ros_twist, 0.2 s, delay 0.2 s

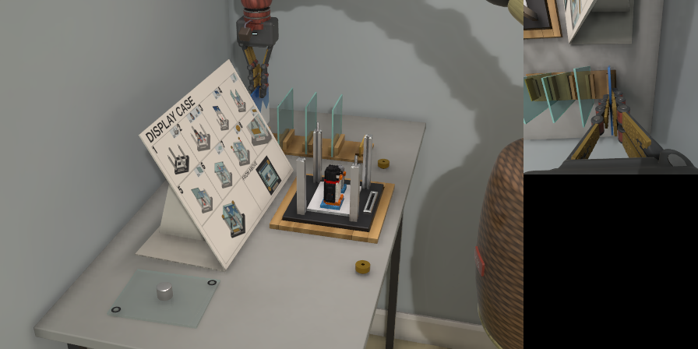R 625 -570 146, 0 0 -100, 97 -26 0, 3. Base. Camera 527 1096 794, 5 -88 -47, -100 -4 -3

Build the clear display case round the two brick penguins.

twist: {linear: {x: -0.006, y: 0.020, z: 0.231}, angular: {x: 0.00, y: 0.00, z: 0.00}}
gripper: {position: 0.000}
cmd_vel: {linear: {x: 0.000, y: 0.000}, angular: {z: 0.00}}
